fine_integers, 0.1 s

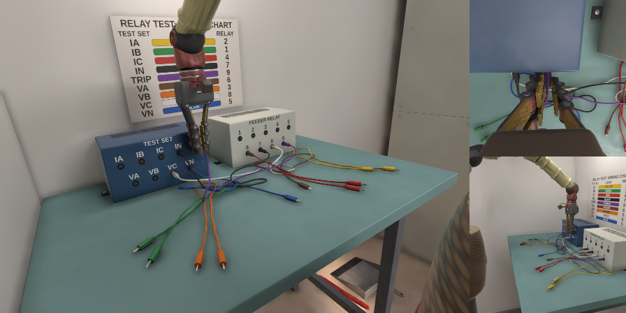R 751 1 109, -1 0 -100, -7 -100 0, 10. Base. Camera 138 338 309, 76 -56 -32, -61 -79 -7
75083,137,10862,-31378,1168,159,1049,0,0,0

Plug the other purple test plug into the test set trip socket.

75965,15,11098,-31385,1156,-93,19,-2,4,0
